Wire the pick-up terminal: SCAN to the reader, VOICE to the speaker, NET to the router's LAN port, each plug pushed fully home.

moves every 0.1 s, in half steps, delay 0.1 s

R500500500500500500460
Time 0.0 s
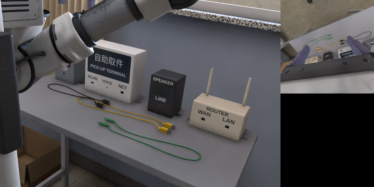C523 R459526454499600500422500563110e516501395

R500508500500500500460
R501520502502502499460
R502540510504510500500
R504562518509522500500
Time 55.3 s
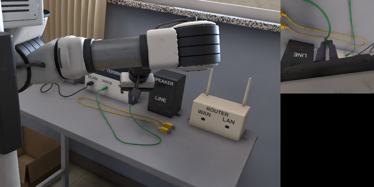C523 R505612495495590543400499491011e528530387

R543508511500542500500
R541512512500540500500
R540516515499540498500e502502523
R540516515499542498500e502504528
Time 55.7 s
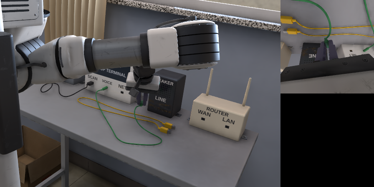C523 R513615497507590542402498520011e528530390

R536518516500542500500e503510530
R533520518500540500500e503514534
R526522519500532500500
R521518517500524500500
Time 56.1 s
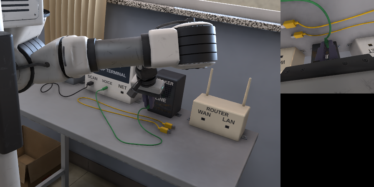C523 R520619501518591538411499545011e529533397

R512514512500514500500
R508508507
hold
R501502502
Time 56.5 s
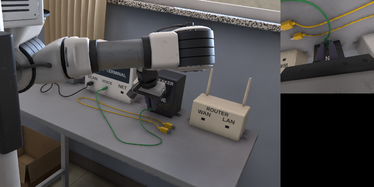C523 R522621502520591537414499551011e529535399

hold
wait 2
R512500503502500499500
R525500506
R524500509
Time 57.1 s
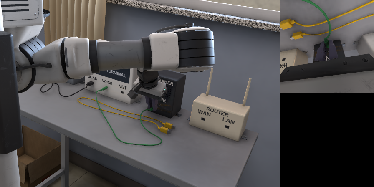C523 R524621503521590538414499551011e529535399

R513498509
R504498509
R503500507
R503500507
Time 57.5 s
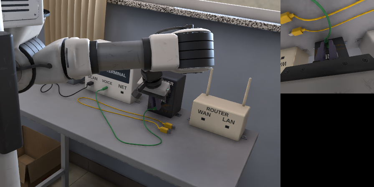C523 R526621505521590538414499551011e529536400

R506500508
R506500508e499496507
R506500508
hold
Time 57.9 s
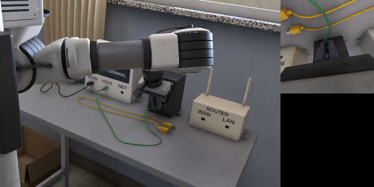C523 R527621506520590537414498551011e529536401

hold
hold
R507502510
R509502515504500498500
R511502519
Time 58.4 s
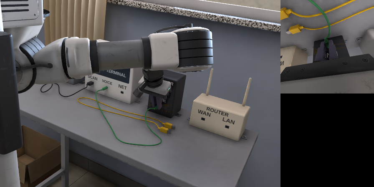C523 R527621507520590537414498551011e529536402

R512502521
R513504523
R511504519
R512504516505500496500
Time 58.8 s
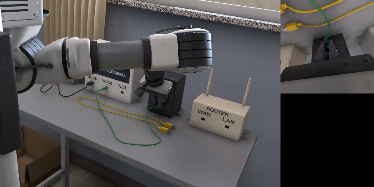C523 R528621508520591537414498551011e529537403

hold
hold
R507502510504500498500
R503502503502500499500
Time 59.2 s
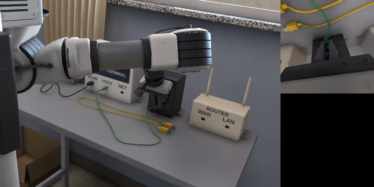C523 R528621508521591537414499551011e529537403

R500500500
R498500496
hold
hold
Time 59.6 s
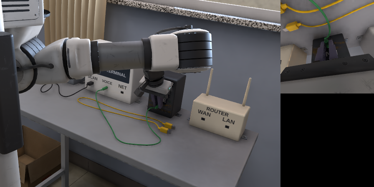C523 R528621508521590538414499551011e529537402

R498500496500500500511
hold
hold
hold
hold
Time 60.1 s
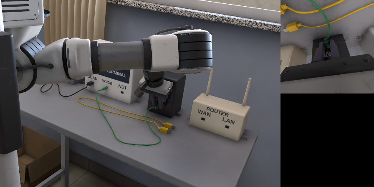C523 R528621508521590538414499551022e529537402

R498498496e498490501
R496494491
R492488484
R489484476501504502500
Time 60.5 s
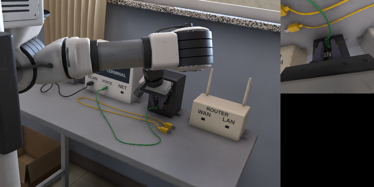C523 R527620506521590538414499551022e529535401

R487482471502514504500
R488480468503524507497
R489480467506532508500
R491482467506536508500e499488474
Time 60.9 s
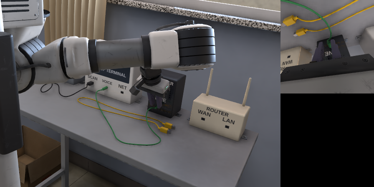C523 R525616501522590537420495560022e529533395

R491484467506538508500e498488477
R492484464506536508500e497490475
R494484463508536507500
R496484462509536505500
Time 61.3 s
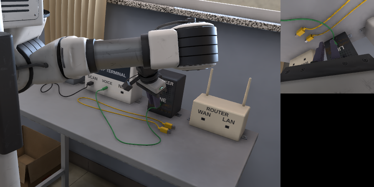C523 R523613494526590535439488578019e528531389

R496486462509538505500
R497488460509538505500
R499490459509536505500e496496469
R499492461509536505500
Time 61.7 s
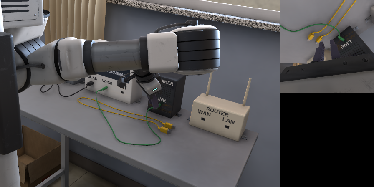C523 R522610486532589533462481591019e528531383

R503494459509536505500
R506498460511536504500
R510504460510538502500
R515510465509538500500e500514480
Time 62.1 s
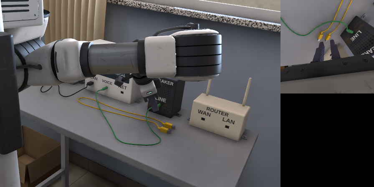C523 R523609476539588529490473596019e527534377

R519518474509536500500e501518488
R523526483511536499500e504526498
R523530494511536499500e506534513
R521530502510536498500e508538523
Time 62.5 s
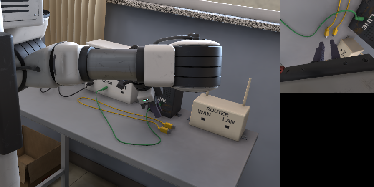C523 R527613472545586525512467594019e528538376

R518530509510538498500e510540531
R516530515510536498500e509540538
R514526516509534496500e508536536
R510522513507528497500e505532535
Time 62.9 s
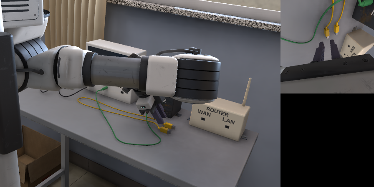C523 R530619474551584518535461585019e530546383

R507516510505518497500e503522525
R503508507
R502506504
hold
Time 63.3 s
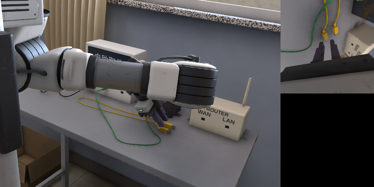C523 R531622476554583515543458580019e530549386

hold
hold
R500516500
R500530500
R500532500
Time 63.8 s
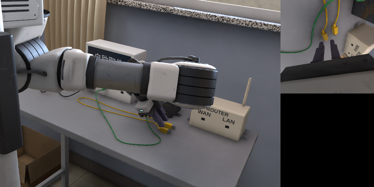C523 R531624476554583515543458580019e530551387

R500522500
R501516502
R502512504e498522501
R503508507e498526501
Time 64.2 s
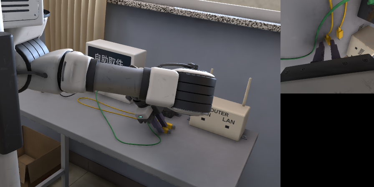C523 R532628476554583515543457580019e530555387

R505510511e497530503
R507512515e499520507
R505514511e499516507
R503512505e499510507
